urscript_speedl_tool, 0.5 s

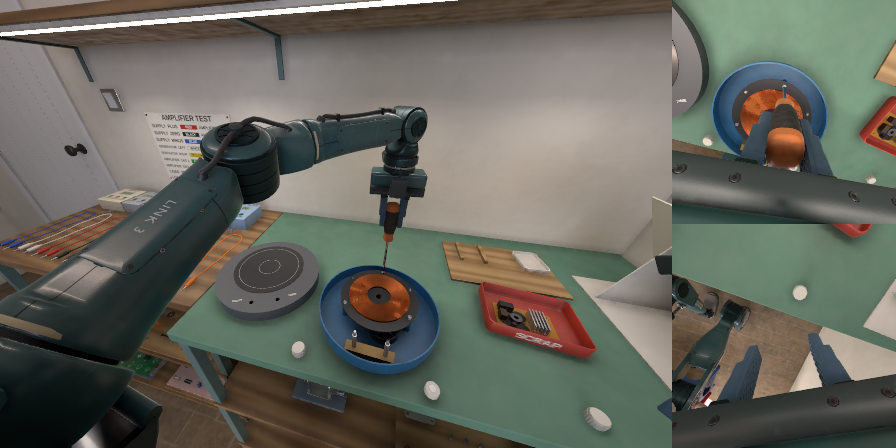R 410 306 116, 0 100 -1, 95 0 32, 54. L 129 264 456, -1 100 0, 99 1 -16, 29. Base. Camera 481, 0 51 86, 100 0 0

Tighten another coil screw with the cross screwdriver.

speedl(in_tool([0.000, 0.000, 0.000, 0.00, 0.00, 0.00]), a=5) # right
rq_move(130) # right
speedl(in_tool([0.002, 0.005, 0.001, 0.01, 0.01, -2.18]), a=5) # left
rq_move(255) # left
set_base([0.000, 0.000, 0.000])
